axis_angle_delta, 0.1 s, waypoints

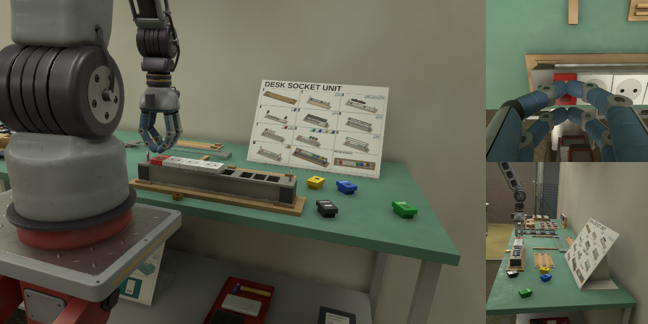R 625 55 109, -1 0 -100, 2 -100 0, 0, tips 18 -7 145, 18 6 144, -18 6 145, -18 -6 145. Base. Camera -65 -368 322, 91 27 -30, 30 -95 4

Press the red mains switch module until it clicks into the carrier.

position: 0.1 0.2 -0.5; rotation: 0.33 -0.42 -0.84 0.9; gripper: 0.4; thumb: 0.0 -0.3 0.1; index: 0.0 0.5 0.2; middle: 0.0 0.5 0.2; ring: 0.0 -0.4 0.2
